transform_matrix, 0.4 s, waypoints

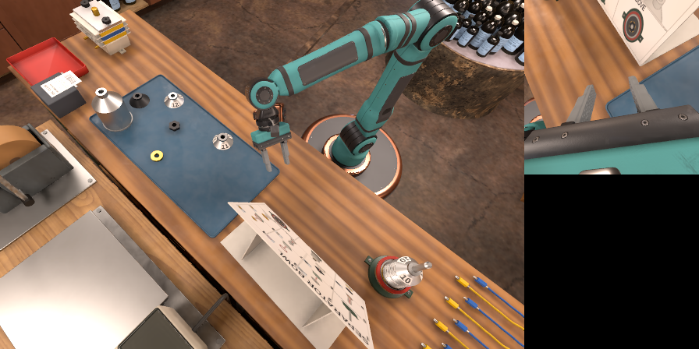R 633 66 114, 6 65 -76, 100 -9 0, 54. Base. Camera 961 377 874, -31 -35 -88, -84 53 8
matrix: 0.071 0.996 0.062 0.633 0.757 -0.094 0.647 0.066 0.650 0.001 -0.760 0.114; gripper: 0.054
base: 0.000 0.000 0.000

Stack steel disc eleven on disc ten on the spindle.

matrix: 0.066 0.996 0.053 0.685 0.762 -0.085 0.642 -0.088 0.644 -0.002 -0.765 0.093
